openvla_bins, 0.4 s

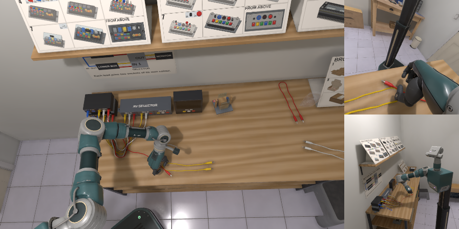R -51 282 1230, 27 54 80, -65 72 -27, 11, tips 18 28 106, 18 66 108, 7 43 75, -10 40 66, -21 39 60. Base. Camera 1276, -10 -41 -91

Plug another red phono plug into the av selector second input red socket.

133 133 131 129 128 129 31 128 128 128 128 128 128 128 128 128 128 128 128 128 128 128 128 128 128
